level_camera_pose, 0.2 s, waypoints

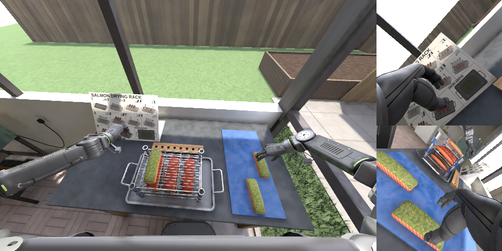R 412 621 306, -5 100 1, -100 -5 7, 64, tips 13 1 104, 20 78 106, 5 78 105, -8 33 55, -18 33 50. L -331 526 397, 1 92 39, -14 39 -91, 27, tips 12 -20 104, 20 -59 105, 6 -59 106, -8 -33 55, -18 -32 50. Base. Head 0 49. Camera 701, 0 75 66, 100 0 0
R603655326495600501400495507064t500500500i500500500m500500500r500500500l500500500 L417632349501592539486539409027t500500500i500500500m500500500r500500500l500500500 B500500500 E500500

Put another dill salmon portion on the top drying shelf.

R603663326495600501400495507064l501500499 Lr500500499l500500499
